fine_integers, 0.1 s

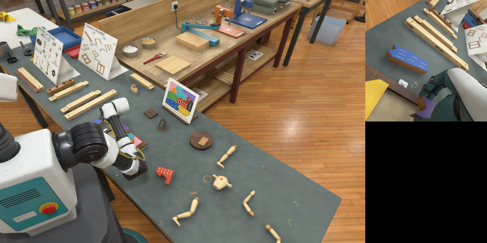R 485 -299 940, 2 0 -100, 95 31 2, 30, tips 15 22 124, 24 66 126, 6 67 126, -10 42 56, -22 42 51. Base. Camera -519 -246 1887, 64 -30 -71, -43 -90 0
48482,-29935,94028,18329,25280,200,2979,1536,2186,12446,2394,6599,12555,648,6731,12555,-1035,4191,5604,-2186,4188,5077,0,0,0

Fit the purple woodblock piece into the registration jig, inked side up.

48227,-29789,93482,17984,25300,115,1479,1701,4169,11954,2246,5643,12340,598,5746,12226,-1058,4215,5590,-2143,4188,5061,7,-8,1
